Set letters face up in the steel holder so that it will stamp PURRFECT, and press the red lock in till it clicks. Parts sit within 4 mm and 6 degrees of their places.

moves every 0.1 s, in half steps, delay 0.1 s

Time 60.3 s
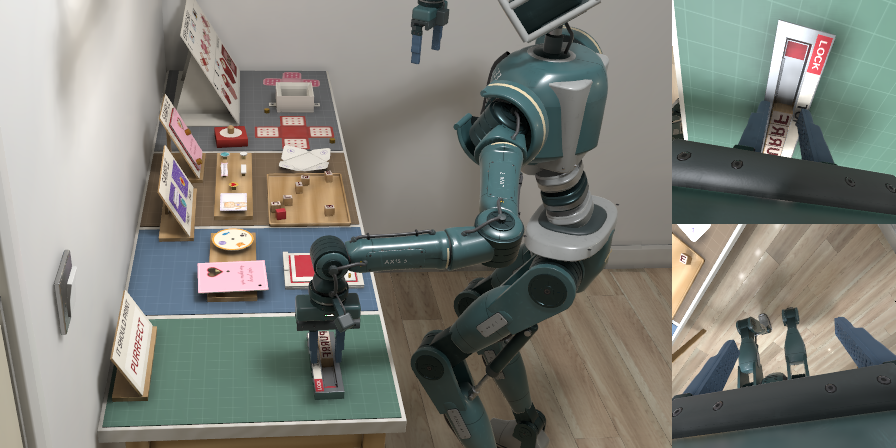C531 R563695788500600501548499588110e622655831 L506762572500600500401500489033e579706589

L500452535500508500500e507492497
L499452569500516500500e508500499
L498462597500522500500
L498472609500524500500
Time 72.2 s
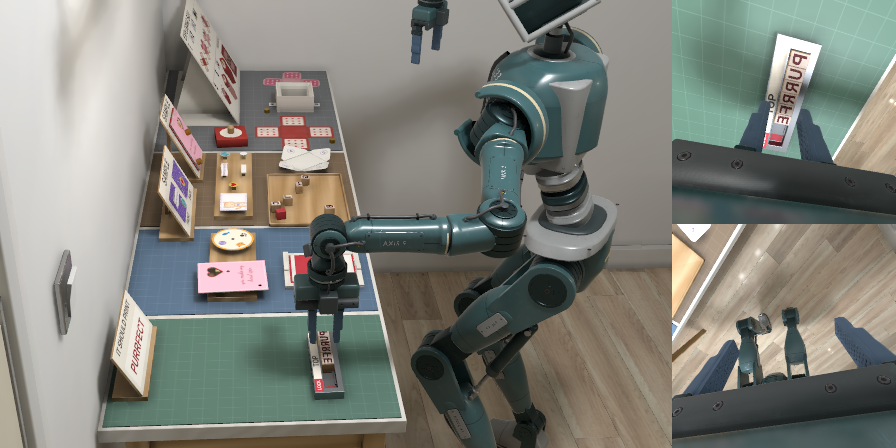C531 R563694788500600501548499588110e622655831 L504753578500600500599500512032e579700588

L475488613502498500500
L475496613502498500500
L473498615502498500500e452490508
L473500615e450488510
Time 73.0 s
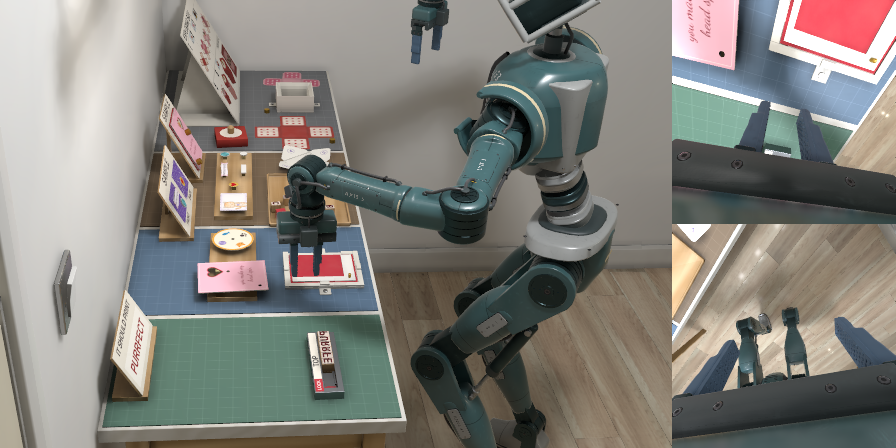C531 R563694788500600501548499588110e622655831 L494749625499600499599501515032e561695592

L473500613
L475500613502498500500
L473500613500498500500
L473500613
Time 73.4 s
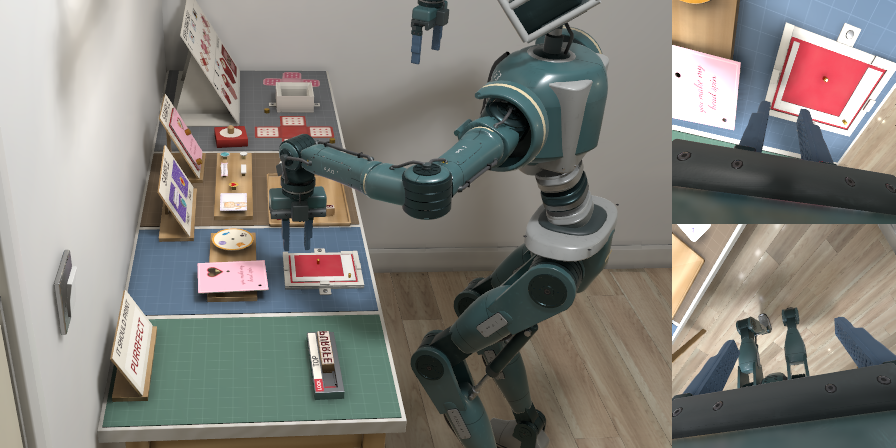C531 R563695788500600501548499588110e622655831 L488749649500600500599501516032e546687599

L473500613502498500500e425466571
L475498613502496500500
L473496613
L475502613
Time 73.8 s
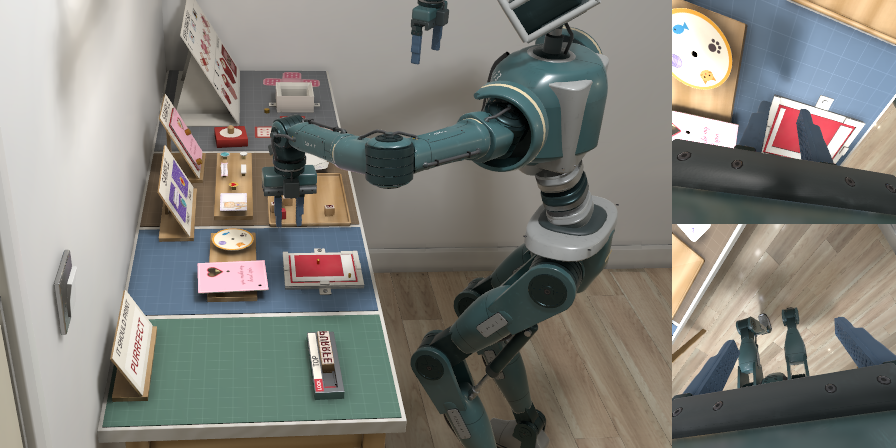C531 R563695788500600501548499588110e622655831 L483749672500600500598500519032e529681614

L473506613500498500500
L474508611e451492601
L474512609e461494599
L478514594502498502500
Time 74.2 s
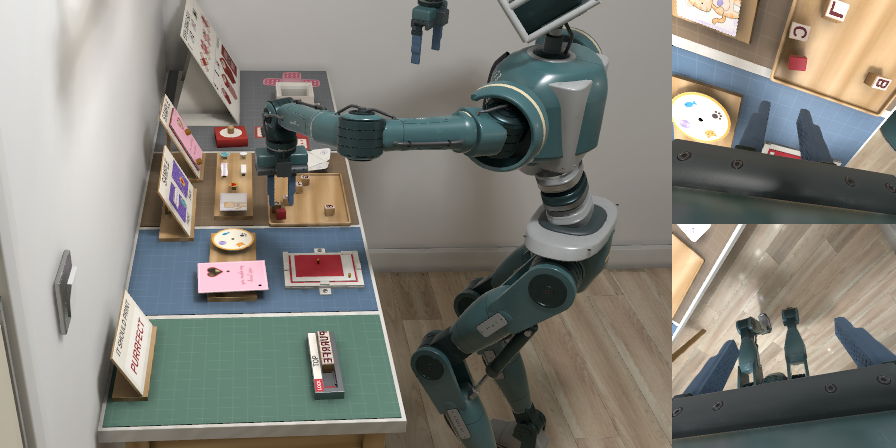C531 R563694788500600501548499588110e622655831 L478750696500600500598500520032e517678635

L484514572
L491508543
L497504518
hold
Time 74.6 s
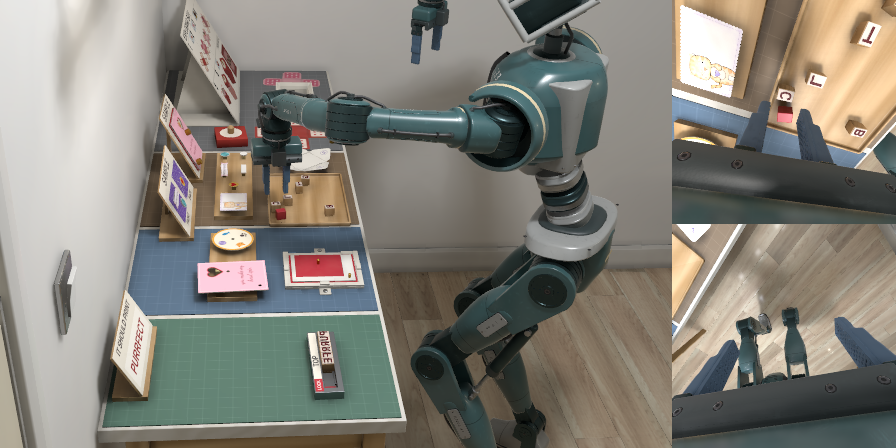C531 R563695788500600501548499588110e622655831 L475753712500600500598500521032e513679649

L498500500
hold
hold
L500514498
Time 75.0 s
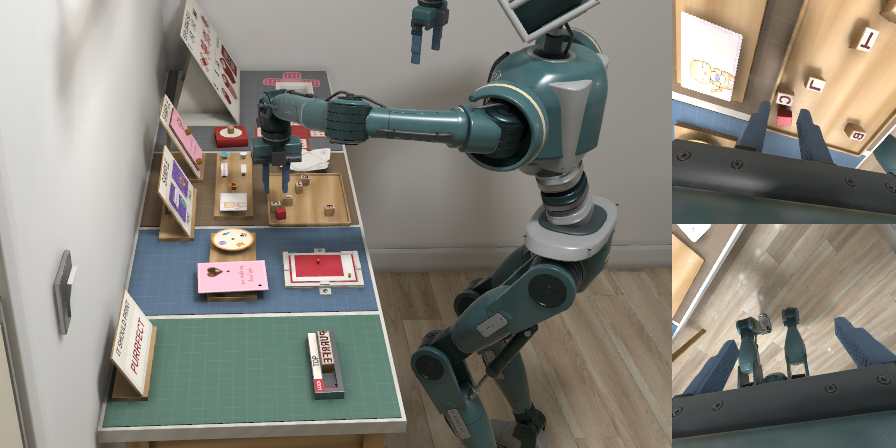C531 R563695788500600501548499588110e622655831 L474753712499600500598500521032e513679650

L501530496
L499538496
L498534498
L500530500
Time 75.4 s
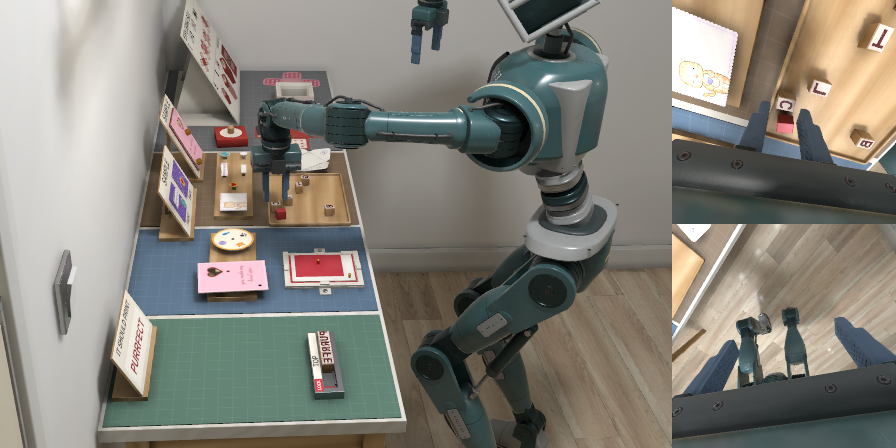C531 R563695788500600501548499588110e622655831 L474759712499600500598500521032e513682650

L502524500
L500514500
L500506500
hold
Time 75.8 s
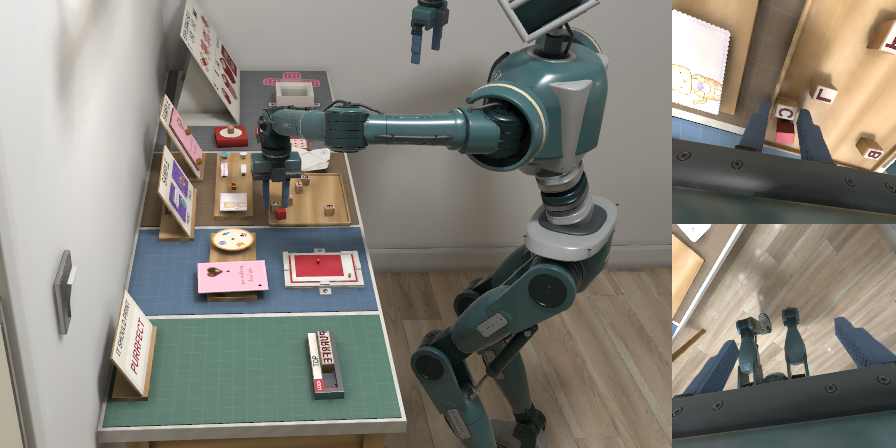C531 R563695788500600501548499588110e622655831 L474763712500600500598500521032e512684651

L500500500500502500481
hold
hold
hold
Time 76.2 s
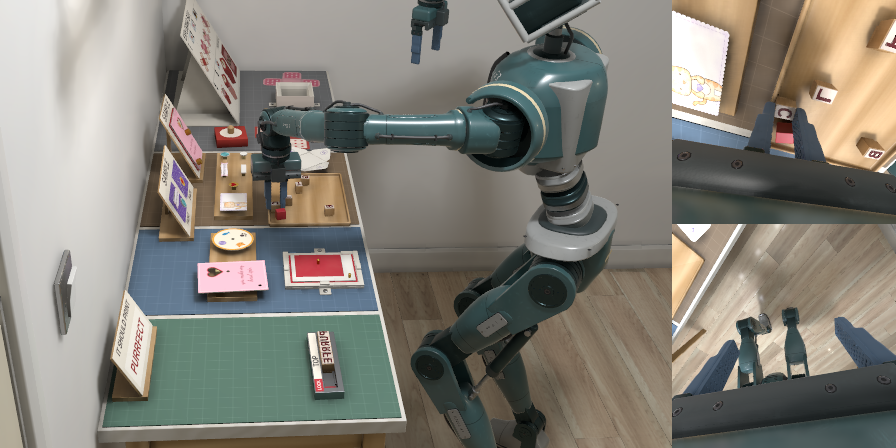C531 R563695788500600501548499588110e622655831 L474763712500600500598500520022e512684651

hold
hold
L500480500
L500460498e503476492
L505442481e509464473
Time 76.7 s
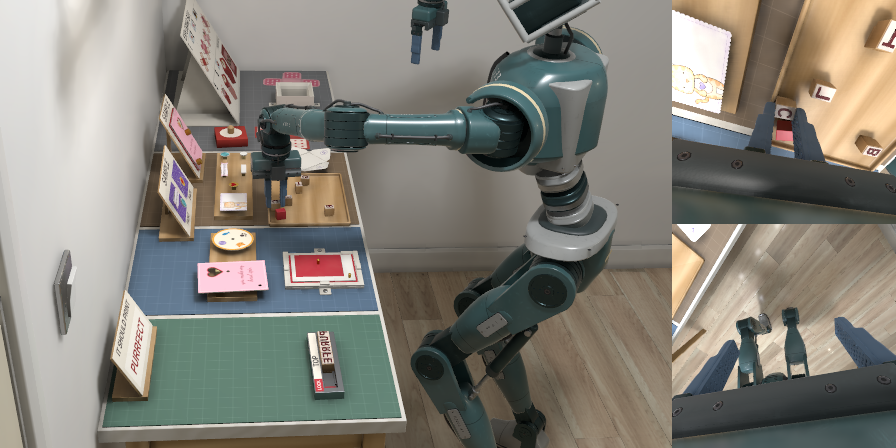C531 R563695788500600501548499588110e622655831 L474760712499600501598501520021e512684651

L511440455
L517452424
L523472400
L525488389498502498500
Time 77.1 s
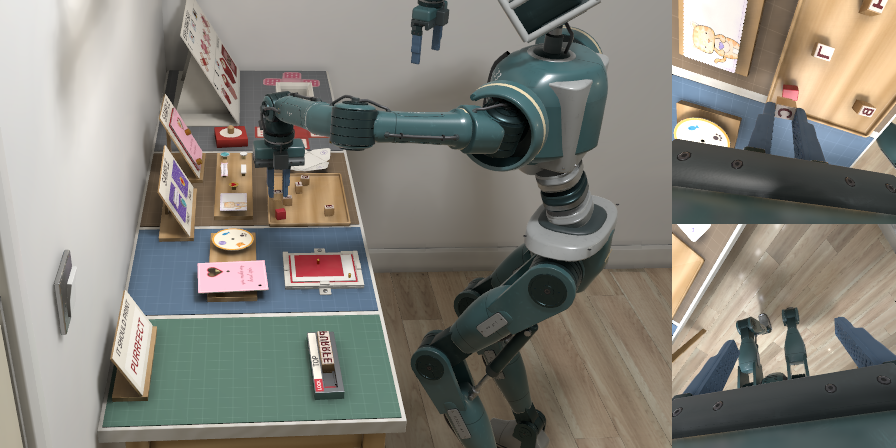C531 R563695788500600501548499588110e622655831 L477750701499600500598501520021e515678641

L525494389
L526498389500504500500
L526498389
L526500389
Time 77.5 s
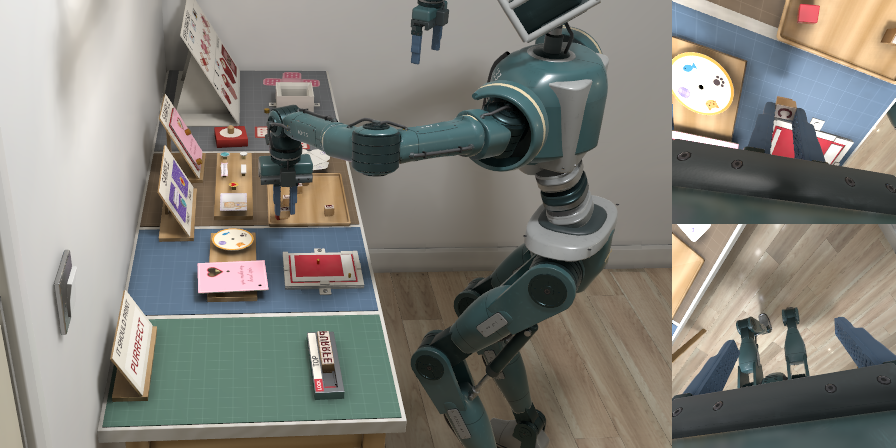C531 R563695788500600501548499588110e622655831 L482749677499600501598501518021e525680620

L524500390498502498500
L524500390
L525500389
L525502389500502500500
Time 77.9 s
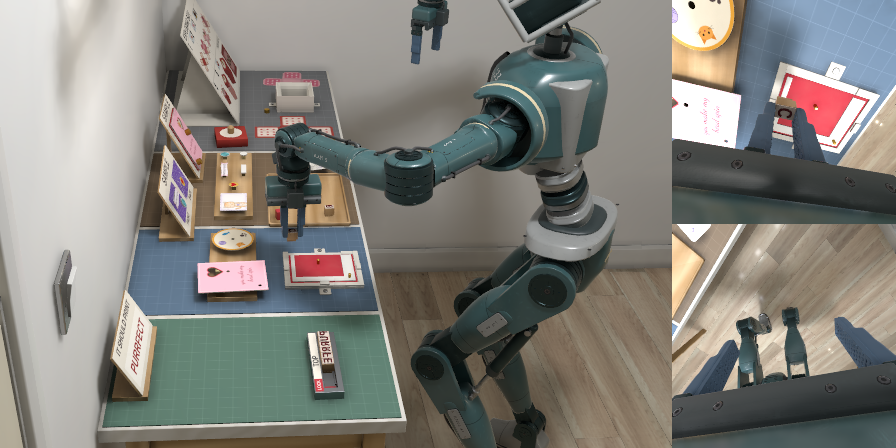C531 R563695788500600501548499588110e622655831 L487748654500600500599500517021e540685604

L525502389
L525500389498502500500e575538464
L525500389498502500500e570540471
L524500390
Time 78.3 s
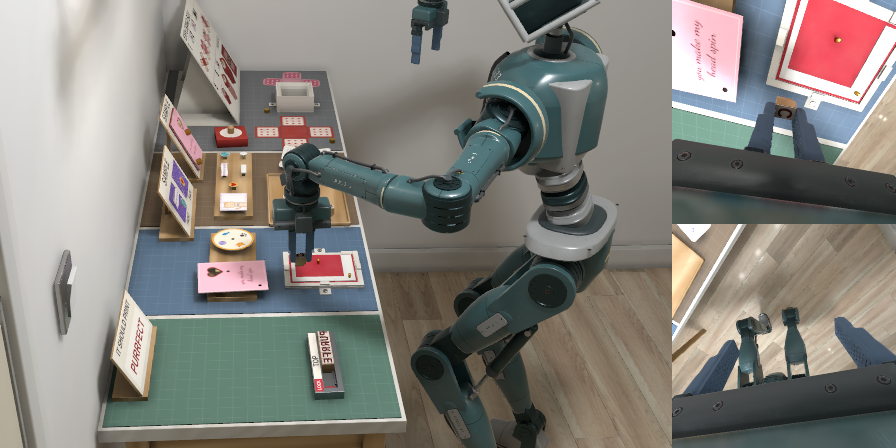C531 R563695788500600501548499588110e622655831 L492749631499600500599501515021e556692594

L525500389500502500500
L525500389
L525500389498502500500e550520490
L525502389498502500500e544516493
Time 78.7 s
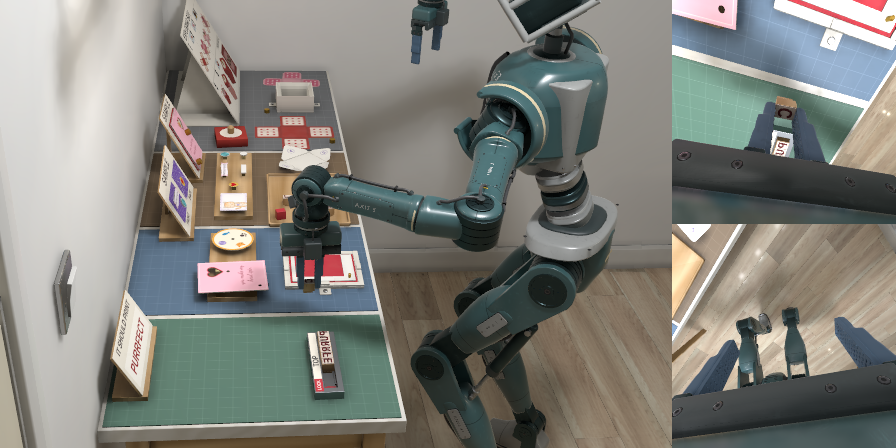C531 R563695788500600501548499588110e622655831 L497749608499600501599500514021e569698590

L525502389e535514496
L526506389498502500500e529508497
L524510390498504500500e521504497
L524518394e512502498
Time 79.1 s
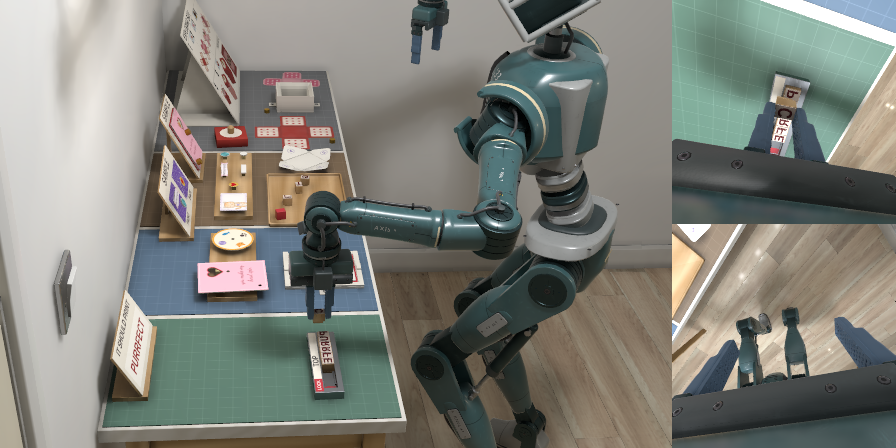C531 R563695788500600501548499588110e622655831 L502749584500600500599500513021e577701588

L521524400
L517522422
L511518445
L505510472
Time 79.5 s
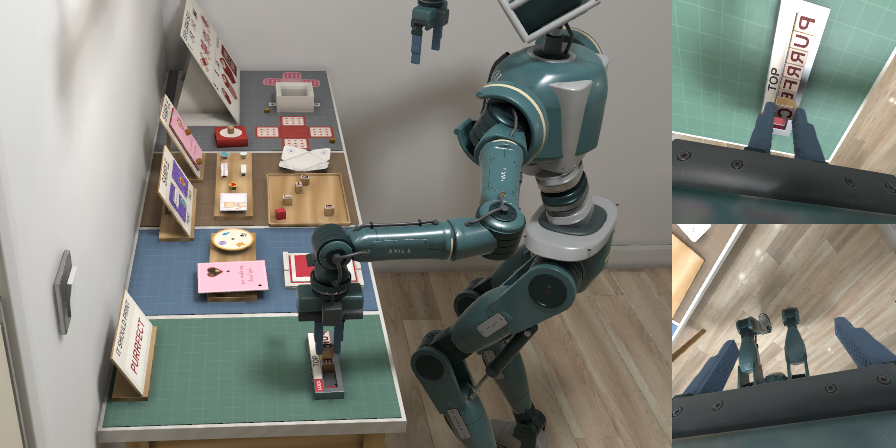C531 R563694788500600501548499588110e622655831 L506754566500600500599500512021e579701588

L502504490
hold
hold
L500506500
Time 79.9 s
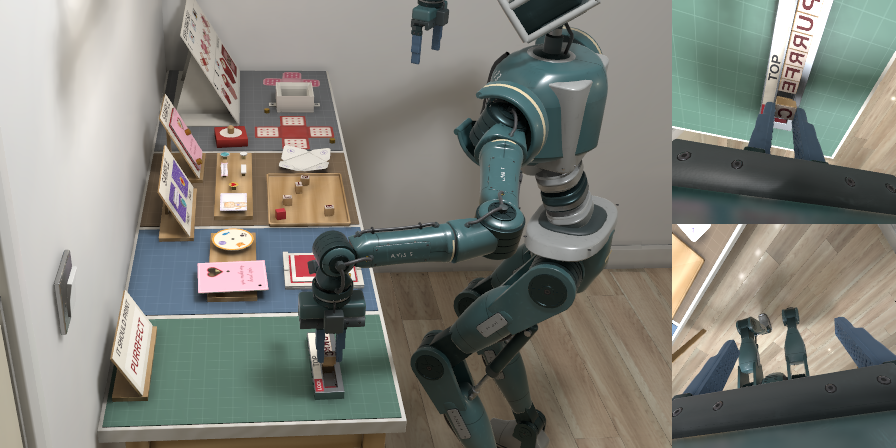C531 R563695788500600501548499588110e622655831 L507755563500600500599500512021e579701588

L500514500
L500522500
L500524502
L500520502
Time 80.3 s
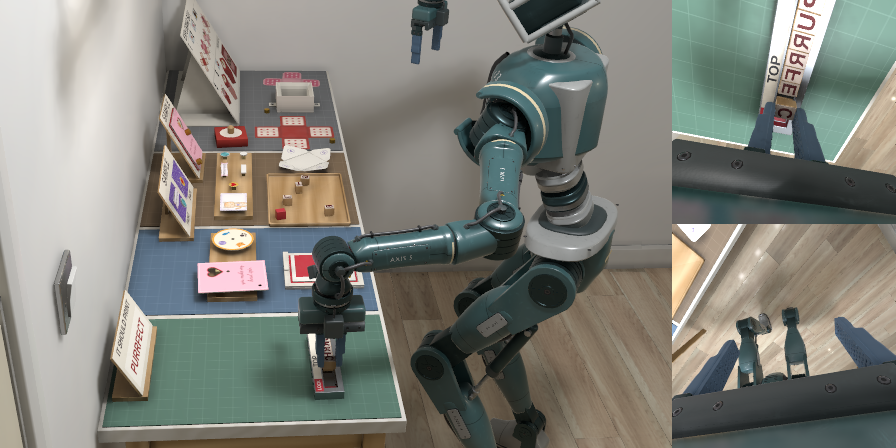C531 R563695788500600501548499588110e622655831 L507758563500600500599500512021e578701588

L500516500
L498510500
L496506501
L496508501
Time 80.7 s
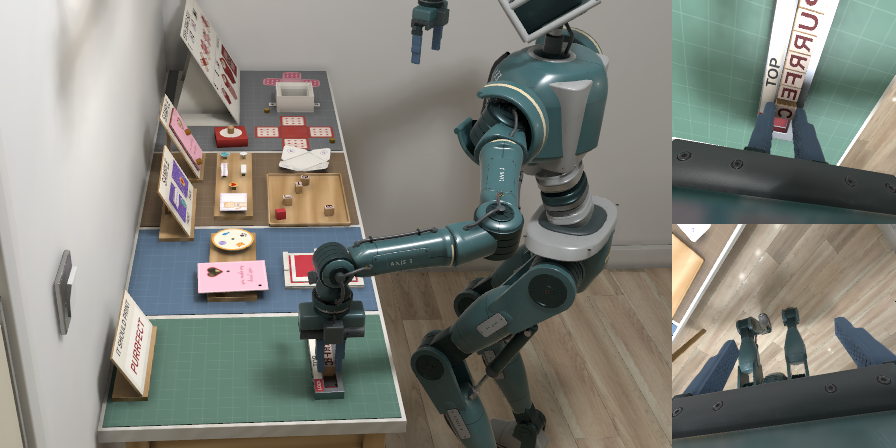C531 R563695788500600501548499588110e622655831 L507760563500600500599500512021e578701588

L496512501
L497516504
L497522506
hold
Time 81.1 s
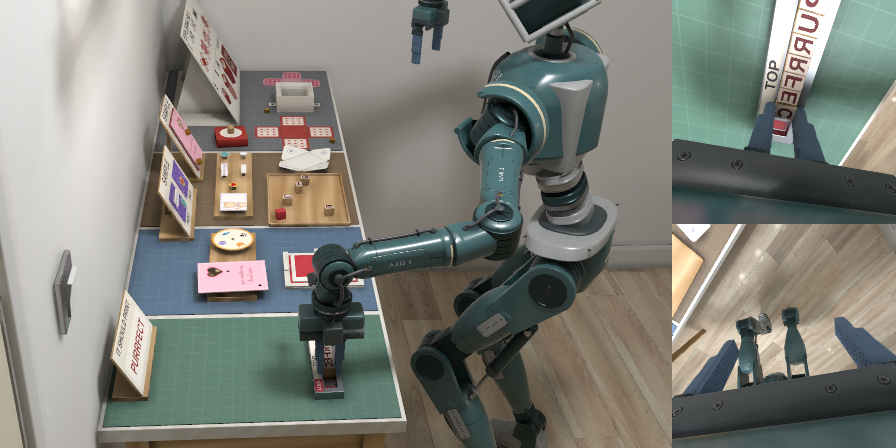C531 R563695788500600501548499588110e622655831 L507762564500600500599500512021e578702588

hold
hold
L498506502502500500510
L498504502502500500508
hold
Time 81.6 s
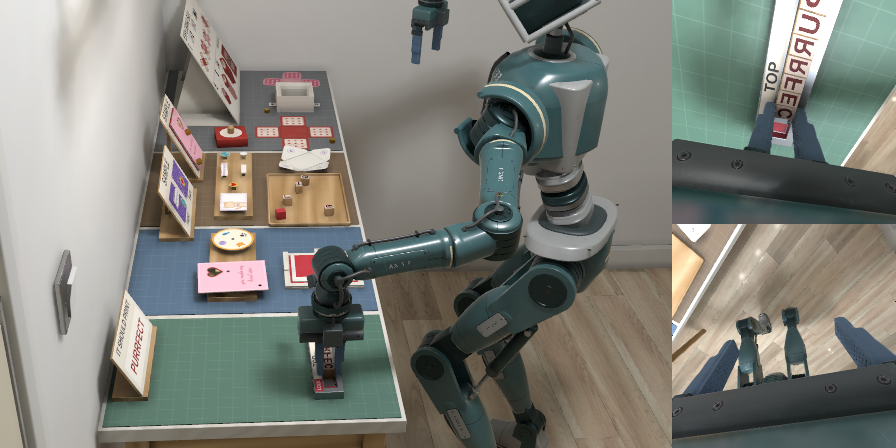C531 R563695788500600501548499588110e622655831 L507763564500600500599500512024e578702588

hold
L500498500
L500482500
L499464504e504502501
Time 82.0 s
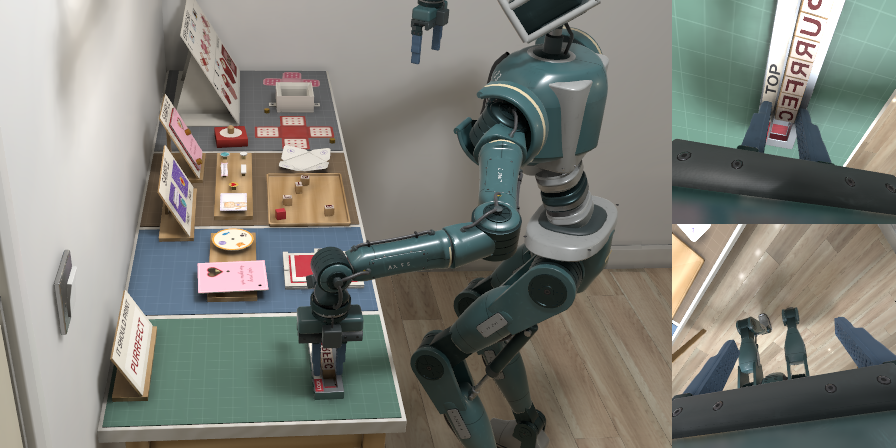C531 R563695788500600501548499588110e622655831 L506763564500600500599500512029e578702589

L497450532500492500500
L492450563500482500500
L489458589500474500500
L489470602500470500500
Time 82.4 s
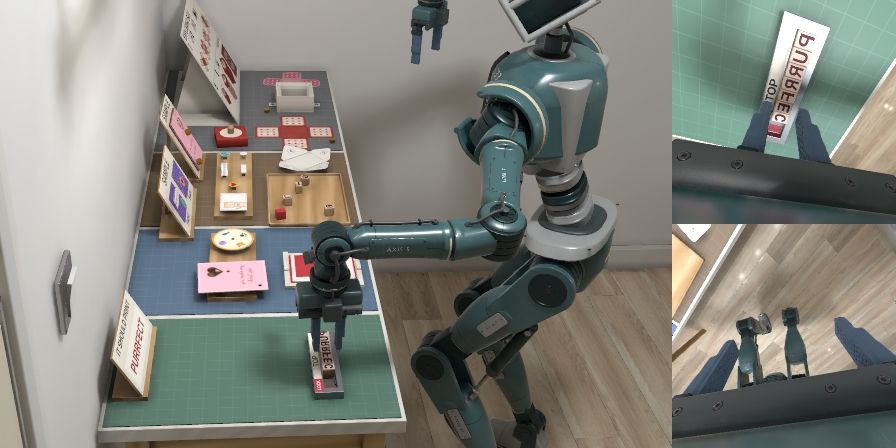C531 R563695788500600501548499588110e622655831 L505753573499600500598501520029e579702588

L488482608500468500500
L488490611500468500500e488504502
L487496613502470500500e477506504
L487498613502470500500e469500505
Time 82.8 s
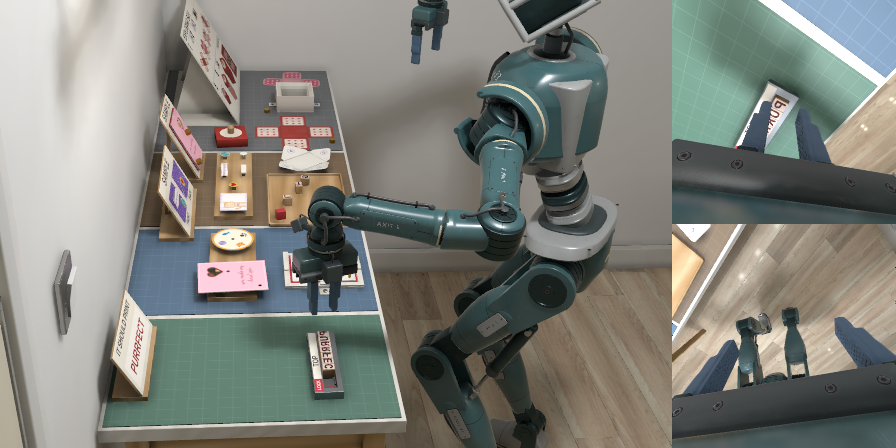C531 R563695788500600501548499588110e622655831 L503750595499600499591501541029e579702588

L486500611502468500500e465490504
L488500611502468500500e456488507
L486500611502468500500e448482510
L487500613500468500500e441478513
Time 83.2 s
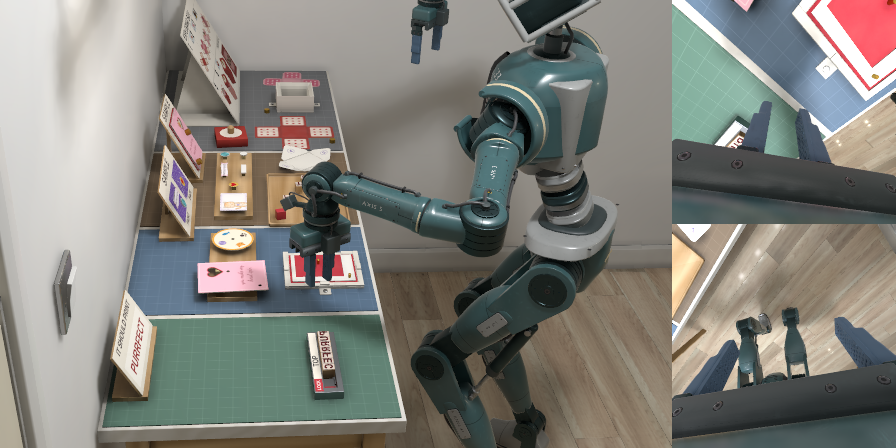C531 R563695788500600501548499588110e622655831 L501749619499600500580501560029e572700589

L488500611500468500500
L488500611502468500500
L486500611502468500500
L488500611502468500500
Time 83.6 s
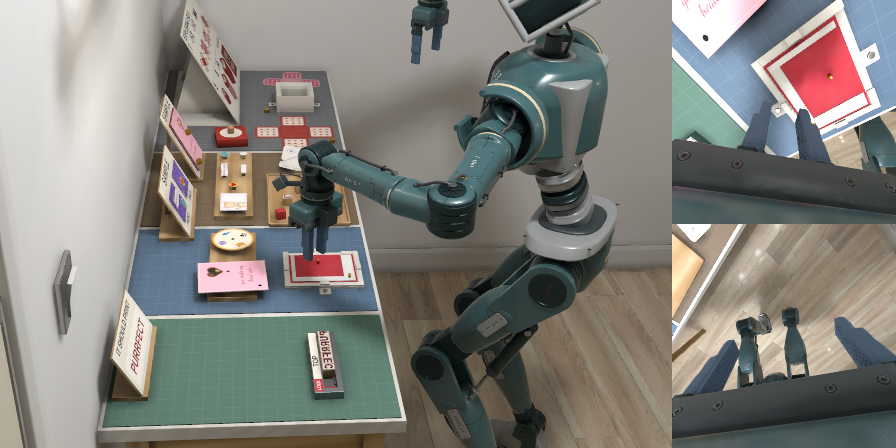C531 R563695788500600501548499588110e622655831 L498749642499600500564501577029e558694593

L488500611502468500500
L488500611502470500500
L486500609500470500500
L486498611500468500500
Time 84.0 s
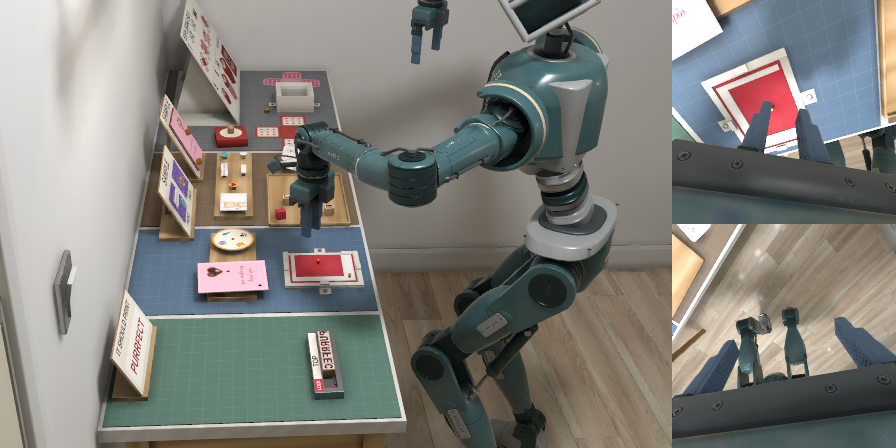C531 R563695788500600501548499588110e622655831 L496749665499600500546501589029e541685603

L486498611502468500500e427462583
L488500611502468500500e435464589
L486498611502468500500
L488500611502468500500
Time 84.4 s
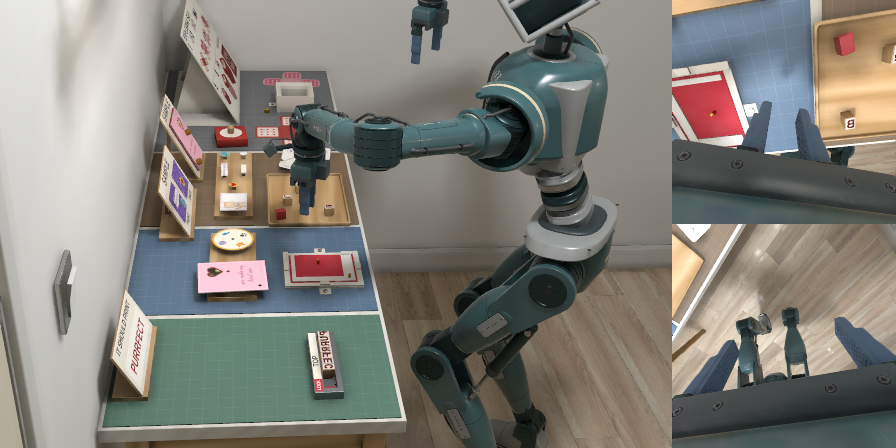C531 R563695788500600501548499588110e622655831 L493749689500600499525501597029e526677620

L488500611502470500500
L488500610500470500500
L486502611500470500500e468494606
L486506609500472502500e476496608
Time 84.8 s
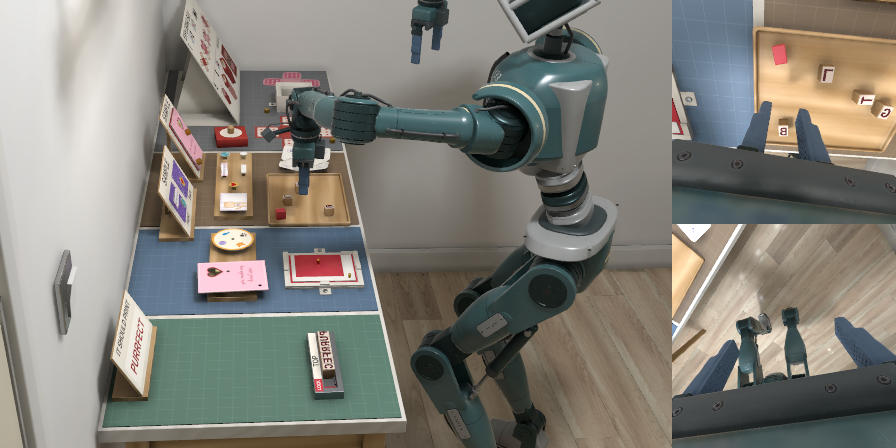C531 R563694788500600501548499588110e622655831 L491749712500600500503500600029e516674641

L486512607502476502500e483506605
L490514600502478500500e490514598
L491514580502484500500e497510579
L493510556500490502500e501510557
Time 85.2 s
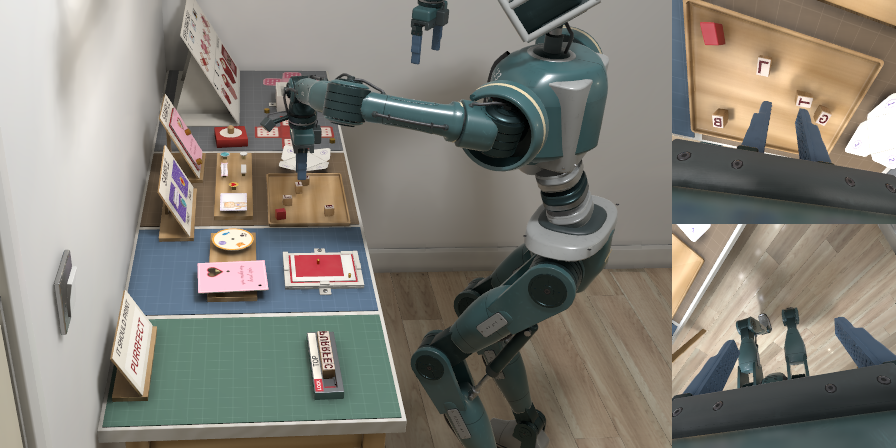C531 R563695788500600501548499588110e622655831 L488752733500600500485500599029e512675663

L495506530e501508529
L498504510502498500500e501502508
L500500500e500496498
Le498502498
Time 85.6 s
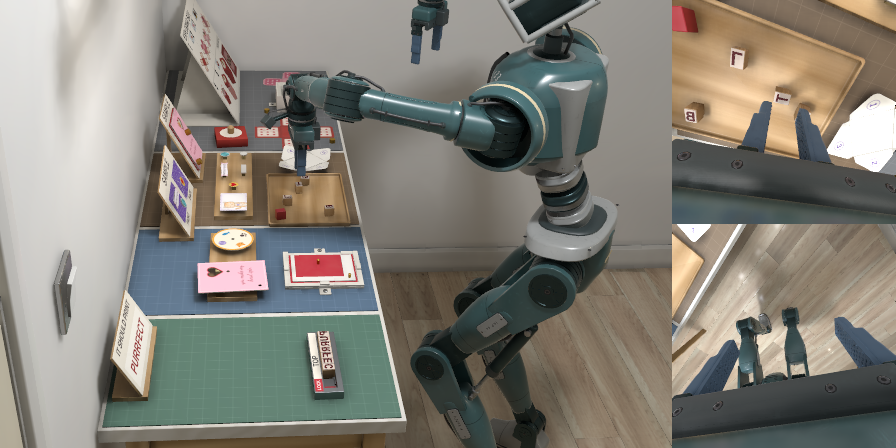C531 R563695788500600501548499588110e622655831 L488753739500600500482500598029e512677671

hold
hold
L498514498
L501528496
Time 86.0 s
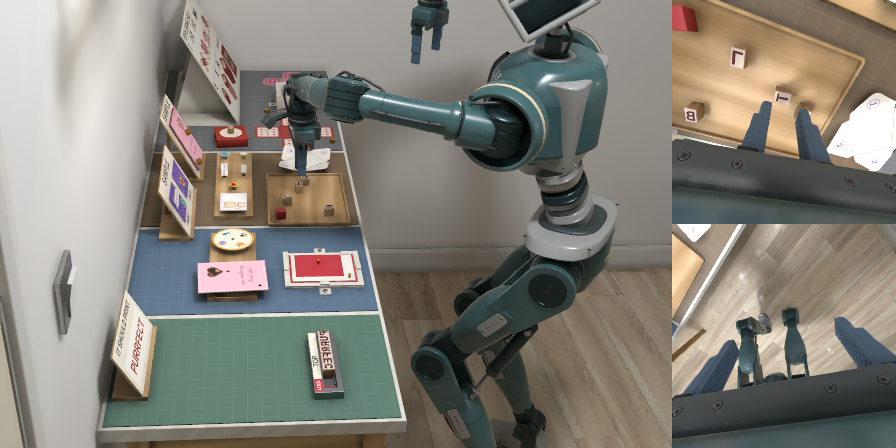C531 R563695788500600501548499588110e622655831 L488753739500600500482500598029e512677670

L501534494
L503530496
L502522498
L500518500
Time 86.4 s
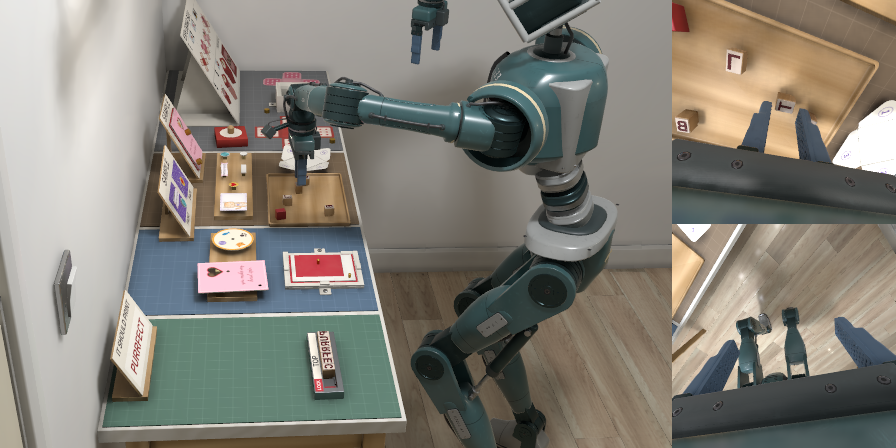C531 R563695788500600501548499588110e622655831 L488759738500600500482500598029e512680670

L498516500
L500516500
hold
hold
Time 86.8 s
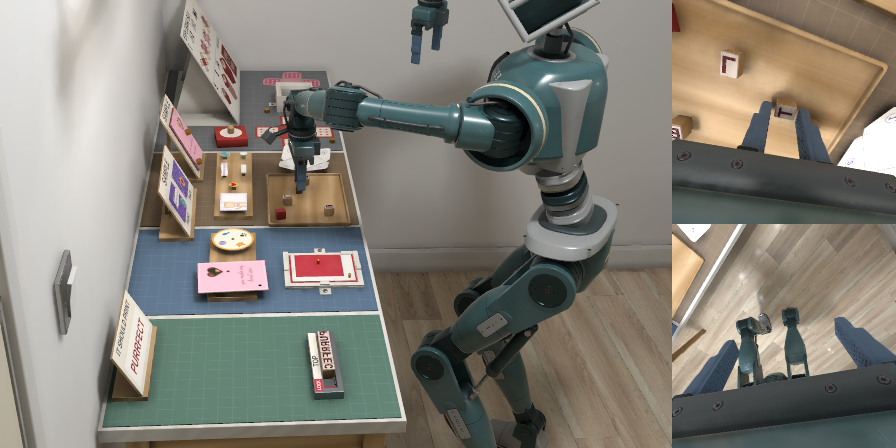C531 R563695788500600501548499588110e622655831 L488763738500600500482500598029e511682671

hold
L500500500500500500484
hold
hold
hold
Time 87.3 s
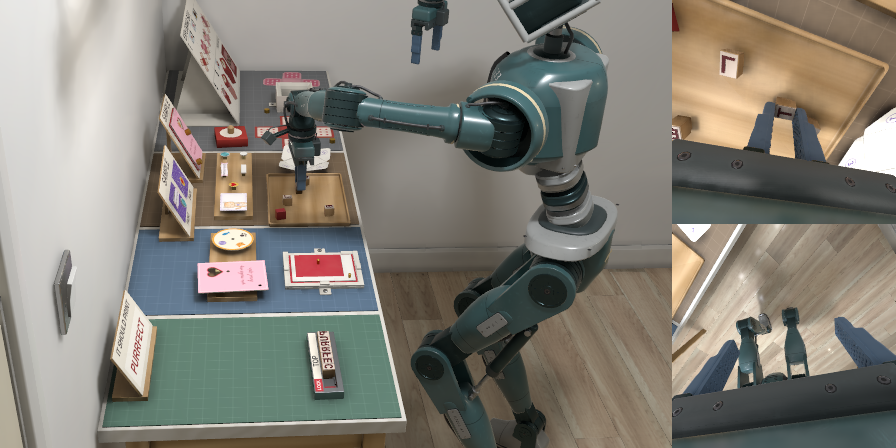C531 R563695788500600501548499588110e622655831 L488763738500600500482500598022e511682671

hold
hold
hold
L500500500500500500490
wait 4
L500482500
L500460498500502500500e501476494
L502442478500506500500e503460472
L506438450498514500500
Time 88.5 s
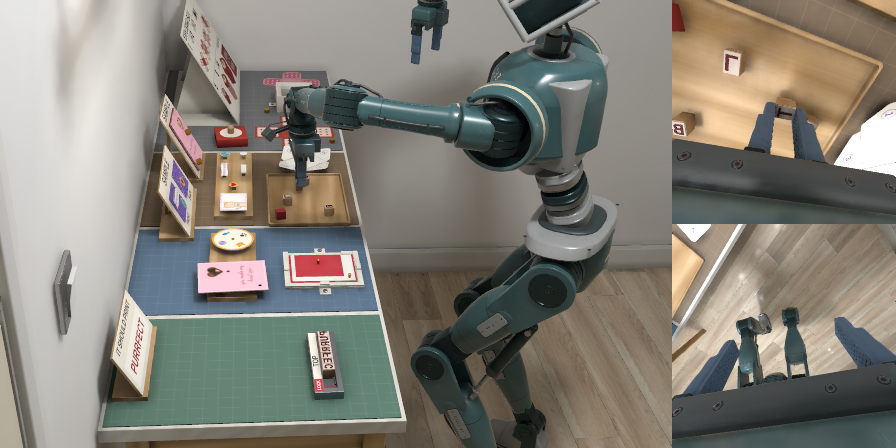C531 R563695788500600501548499588110e622655831 L488759738500600501482499598021e512680670

L509454418500522500500
L511474396500528500500
L513490387500530498500
L513494385498532498500
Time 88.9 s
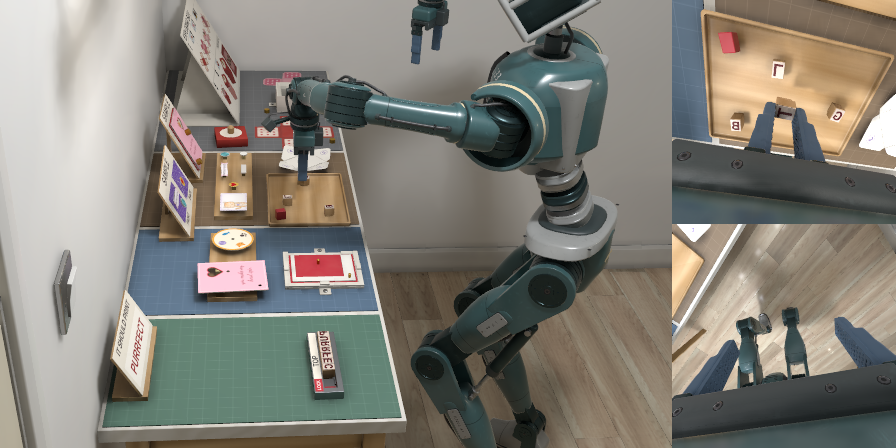C531 R563695788500600501548499588110e622655831 L490750723499600501497499600021e513674654

L513498383498532500500e534502394
L513498385498530500500e541504397
L515500385498530500500e550512397
L515500387498532498500
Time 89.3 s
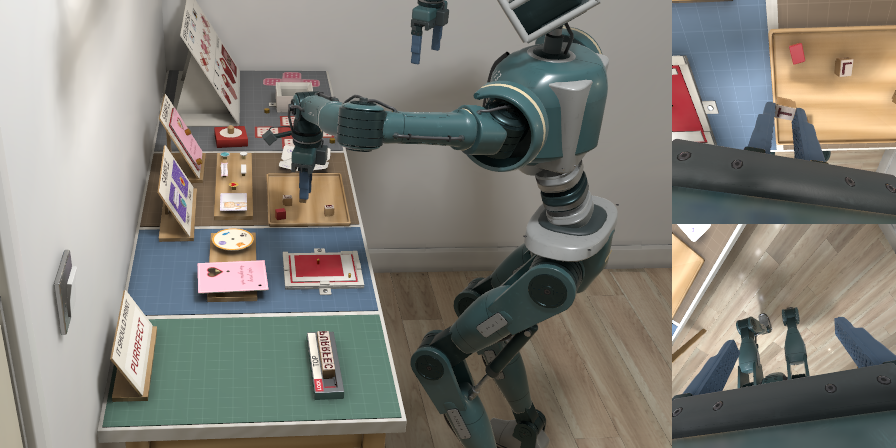C531 R563695788500600501548499588110e622655831 L492749699499600500519500598021e520675631

L513502385498532498500
L511500384500530500500
L513500385500530500500
L513500387500532500500
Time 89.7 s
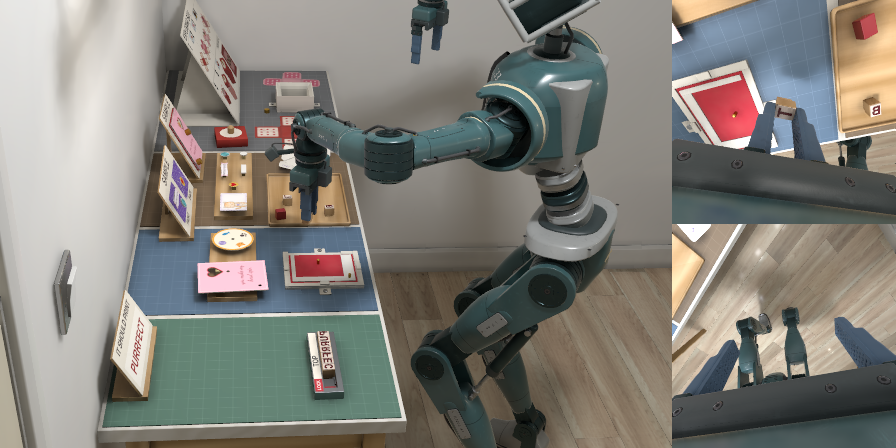C531 R563695788500600501548499588110e622655831 L495749675500600500541500591021e533681610

L513500387498532500500
L513500385498532500500
L513500385498532500500e584546455
L513500385498532500500e581548465
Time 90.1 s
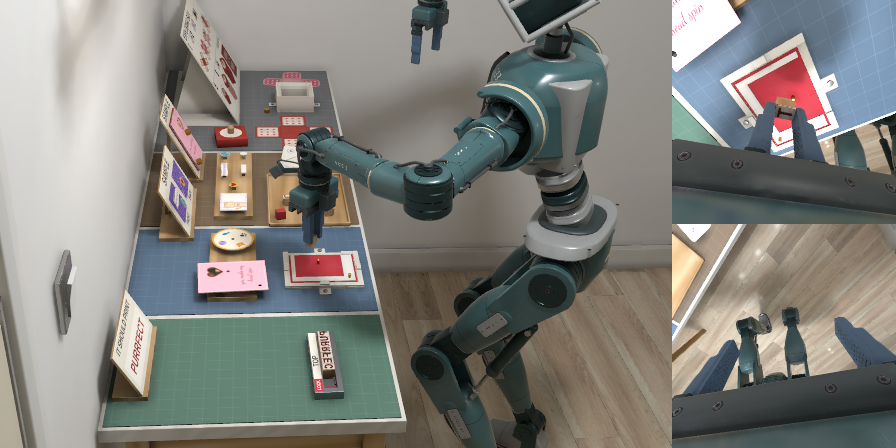C531 R563695788500600501548499588110e622655831 L497749651500600501560500580021e550690597

L513502385500532500500e573544476
L511500384500532500500e566536482
L511500384498532500500e561526486
L513500387498532500500e552522490
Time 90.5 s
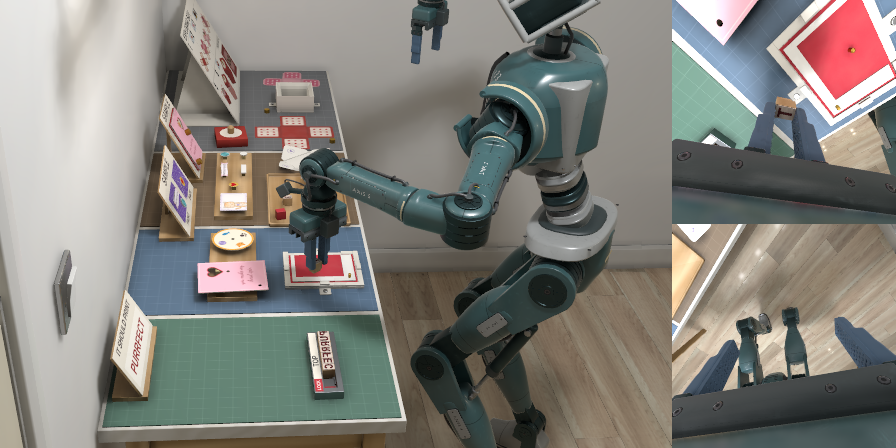C531 R563694788500600501548499588110e622655831 L500749627500600501577500564021e567699590

L513500385498532500500e546518493
L513500385500532500500e537514496
L513500385498532500500
L513502385498532500500
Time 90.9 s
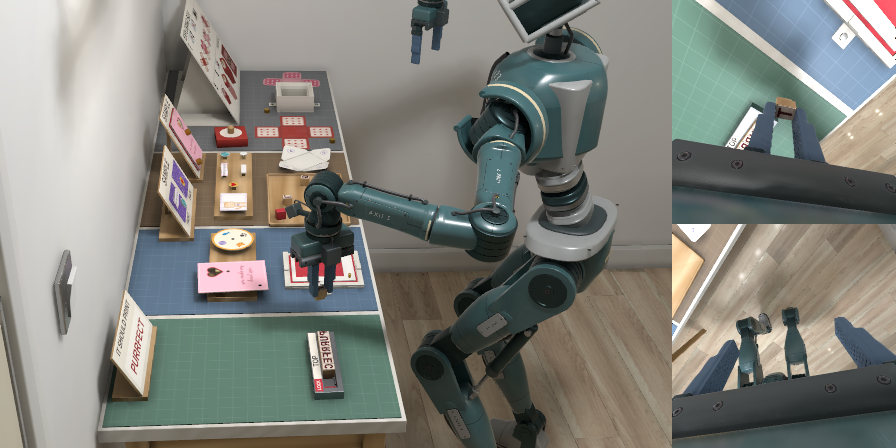C531 R563694788500600501548499588110e622655831 L503749603500600501589500545021e577703589

L511506386498530502500
L511510386500528502500e506498499
L510518388500526500500e498502502
L511522396498524500500
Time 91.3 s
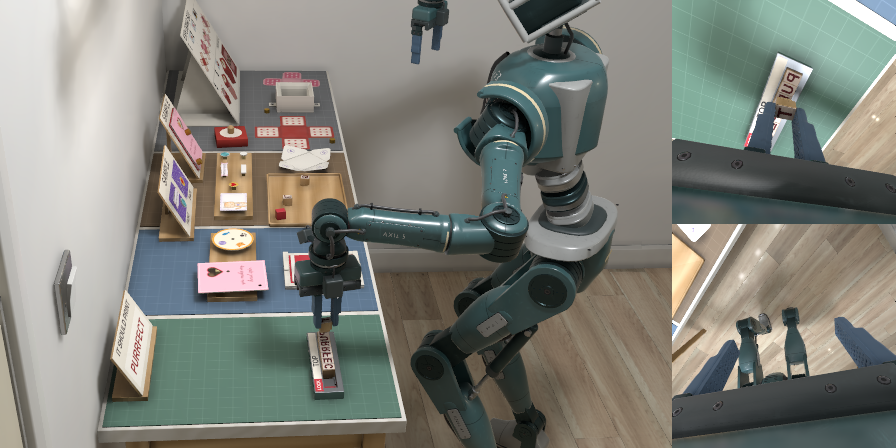C531 R563695788500600501548499588110e622655831 L505750579500600501597500525021e580702588

L507522418498518500500
L504518442498512502500
L499510469498508502500
L500504490
